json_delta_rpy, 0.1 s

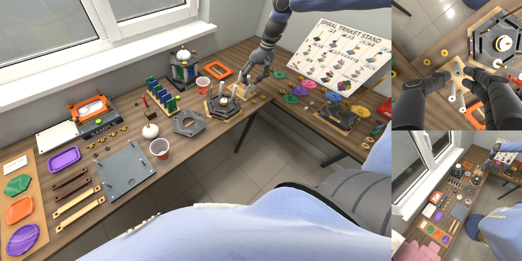R 729 -443 126, 1 6 -100, 21 97 6, 26, tips 0 -25 177, 15 23 178, -15 23 178. Base. Camera 126 -21 648, 55 -10 -83, -19 -98 0

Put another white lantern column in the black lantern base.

{"arm": {"position": {"x": 0.0, "y": 0.0, "z": -3.4}}}
